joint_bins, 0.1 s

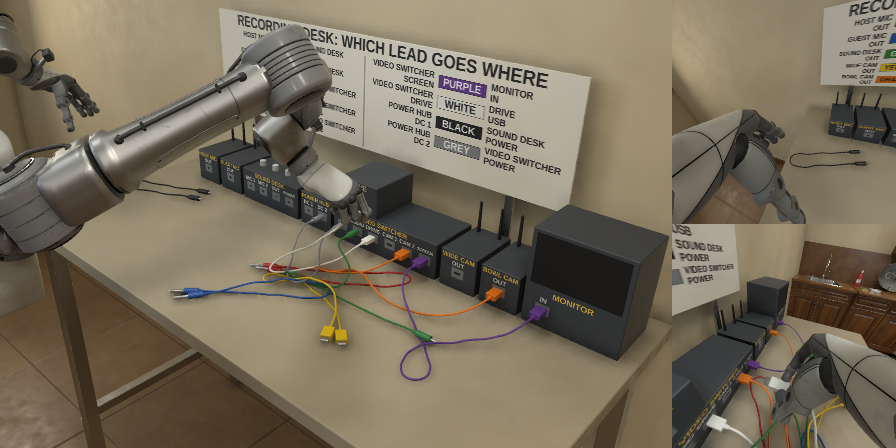R joints 110 53 -118 94 -103 81 -18, 675 -290 1004, 42 -1 -91, -3 -100 0, 4, tips 17 36 122, 19 65 123, 7 49 68, -11 46 60. L joints 65 117 -65 123 -101 47 -96, 501 437 1094, 27 -32 -91, -77 -64 0, 104, tips 9 10 133, 25 -112 135, 6 -113 135, -11 -113 131. Torso joints 701. Base. Camera -237 -1087 1609, 65 61 -45, 68 -73 0

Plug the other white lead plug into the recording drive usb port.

127 117 130 119 133 130 129 0 128 130 127 128 126 127 128 128 128 128 128 128 128 128 128 128 128 128 128 255 128 128 128 128 128 128 128 128 128 128 128 128 127 128 128 128
